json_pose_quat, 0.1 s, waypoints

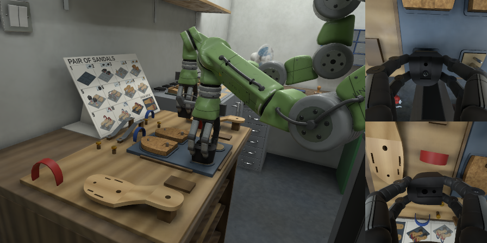R 506 -204 99, 0 0 -100, -12 99 0, 50, tips 19 -32 146, 18 34 146, -18 33 146, -18 -33 146. L 343 50 68, 0 1 -100, -1 -100 -1, 54, tips 19 34 146, 18 -36 147, -18 -33 147, -18 32 146. Base. Camera 155 671 365, 36 -87 -33, -91 -41 7
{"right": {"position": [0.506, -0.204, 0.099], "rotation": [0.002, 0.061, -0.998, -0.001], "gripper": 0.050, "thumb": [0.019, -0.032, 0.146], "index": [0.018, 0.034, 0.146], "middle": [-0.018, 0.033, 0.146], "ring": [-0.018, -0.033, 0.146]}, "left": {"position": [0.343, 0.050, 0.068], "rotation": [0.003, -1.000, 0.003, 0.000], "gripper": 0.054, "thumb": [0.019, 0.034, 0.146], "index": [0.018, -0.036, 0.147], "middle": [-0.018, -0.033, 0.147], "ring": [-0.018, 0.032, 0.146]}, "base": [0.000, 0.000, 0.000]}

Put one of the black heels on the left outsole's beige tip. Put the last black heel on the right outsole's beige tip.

{"right": {"position": [0.470, -0.173, 0.136], "rotation": [0.003, -0.116, -0.993, -0.001], "gripper": 0.036, "thumb": [0.018, -0.004, 0.136], "index": [0.020, -0.007, 0.130], "middle": [-0.016, -0.007, 0.131], "ring": [-0.016, 0.007, 0.130]}, "left": {"position": [0.345, 0.051, 0.078], "rotation": [0.002, -1.000, 0.008, 0.002], "gripper": 0.064, "thumb": [0.019, 0.041, 0.146], "index": [0.018, -0.042, 0.147], "middle": [-0.018, -0.041, 0.146], "ring": [-0.018, 0.041, 0.146]}}
